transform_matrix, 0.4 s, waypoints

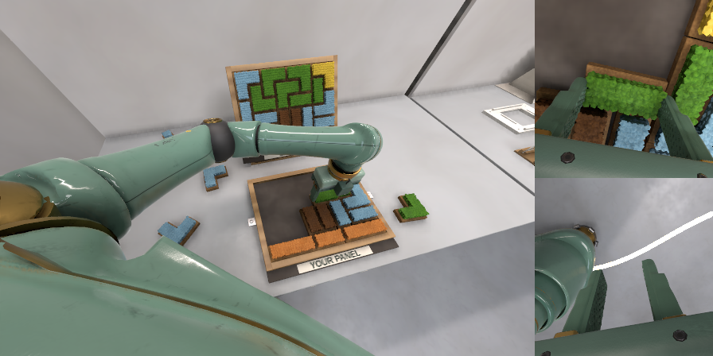R 249 -465 143, 0 0 -100, -2 -100 0, 36. L 465 -8 33, 3 3 -100, 63 -77 0, 69. Base. Head 26 54. Camera 152 31 486, 52 25 -81, 43 -90 0
right matrix: 1.000 -0.021 0.002 0.249 -0.021 -1.000 -0.003 -0.465 0.002 0.003 -1.000 0.143; gripper: 0.036
left matrix: 0.774 0.632 0.031 0.465 0.632 -0.775 0.031 -0.008 0.044 -0.004 -0.999 0.033; gripper: 0.069
base: 0.000 0.000 0.000
head: 0.449 0.950

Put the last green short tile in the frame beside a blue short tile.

left matrix: 0.774 0.633 0.032 0.465 0.632 -0.774 0.030 -0.010 0.043 -0.003 -0.999 0.031; gripper: 0.059
